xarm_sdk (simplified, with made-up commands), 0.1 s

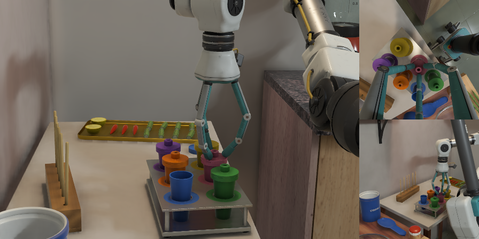R 354 -262 916, 0 0 -100, -26 97 0, 28, tips 0 -20 199, 17 10 199, -18 10 199. Camera 657 807 1301, -20 -94 -28, -98 21 1
arm.set_servo_cartesian([353.5, -262.4, 915.7, 180.0, 0.1, -165.1])
arm.set_gripper_position(134)
arm.move_thumb(0.0, -20.1, 199.4)
arm.move_index(17.4, 9.9, 199.1)
arm.move_middle(-17.7, 10.4, 199.1)

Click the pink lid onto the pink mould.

arm.set_servo_cartesian([353.4, -263.3, 920.5, 179.9, 0.0, -165.1])
arm.set_gripper_position(141)
arm.move_thumb(0.0, -21.0, 199.5)
arm.move_index(17.4, 9.5, 199.4)
arm.move_middle(-17.9, 10.8, 199.2)
